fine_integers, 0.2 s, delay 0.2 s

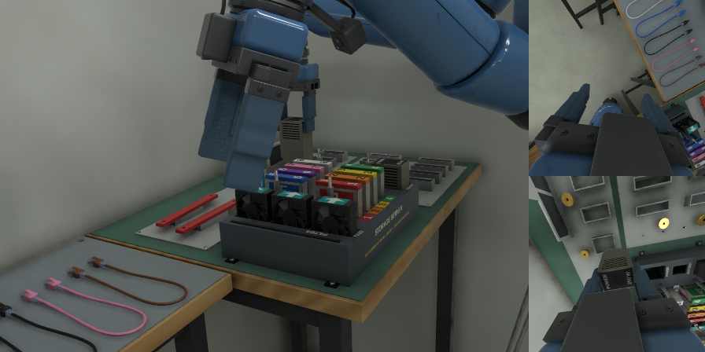R 586 -64 136, 0 0 -100, -100 0 0, 54. L 322 503 236, 22 26 -94, 77 -64 0, 94. Base. Camera 48 850 352, 54 -79 -29, -84 -55 -7
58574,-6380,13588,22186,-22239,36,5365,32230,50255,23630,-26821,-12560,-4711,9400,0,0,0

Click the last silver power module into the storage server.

51104,-557,14981,22180,-22219,31,4354,32155,50310,23613,-26829,-12565,-4722,9400,8,19,1
